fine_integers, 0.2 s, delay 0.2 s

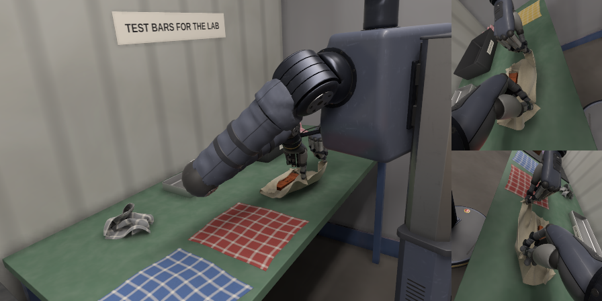R 364 -207 92, -8 -2 -100, 2 100 -2, 0, tips 16 58 121, 24 63 126, 5 39 121, -13 48 122, -27 51 109. L 308 -25 93, -9 -3 -100, -60 80 3, 0, tips 16 -47 124, 15 -61 126, 7 -45 63, -10 -43 56, -22 -42 51. Base. Camera -385 728 530, 79 -52 -31, -57 -82 -9
36402,-20743,9181,-387,-30629,338,0,1622,5847,12054,2380,6265,12555,518,3941,12104,-1297,4799,12202,-2715,5053,10868,30823,-2549,9251,9627,-28920,21,0,1556,-4747,12426,1536,-6081,12595,664,-4514,6303,-1009,-4345,5577,-2186,-4181,5093,0,0,0

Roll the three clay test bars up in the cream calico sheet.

40079,-19991,13324,-1335,-30304,535,25,1976,8224,10556,1984,4267,11796,489,3747,11991,-1297,4792,12202,-2707,5050,10869,34119,-1320,13469,9789,-28269,-73,27,1947,-8167,10471,2280,-2368,10596,659,-4491,6295,-1024,-4313,5569,-2118,-4099,5164,-1,1,-3
